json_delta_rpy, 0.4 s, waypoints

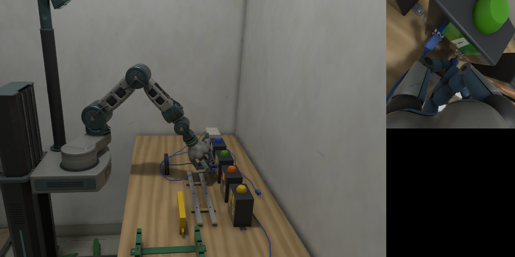R 631 89 62, 52 -2 -85, -5 -100 0, 10, tips 0 -14 158, -23 0 99, 0 15 159, 10 0 138. Base. Camera 373 -1263 770, 12 93 -34, 99 -11 4

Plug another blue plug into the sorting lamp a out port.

{"arm": {"position": {"x": 4.6, "y": 0.0, "z": 0.5}, "rotation": {"roll": 0.0, "pitch": -0.5, "yaw": 0.1}, "grip": 0.25, "thumb": {"thumb_x": 0.0, "thumb_y": -18.4, "thumb_z": -1.8}, "index": {"index_x": -0.3, "index_y": 0.0, "index_z": 0.2}, "middle": {"middle_x": 0.0, "middle_y": 12.9, "middle_z": -1.1}, "ring": {"ring_x": 1.5, "ring_y": 0.0, "ring_z": -1.2}}, "base": {"forward": 0.2, "left": 0.0, "turn_left": 0.0}}
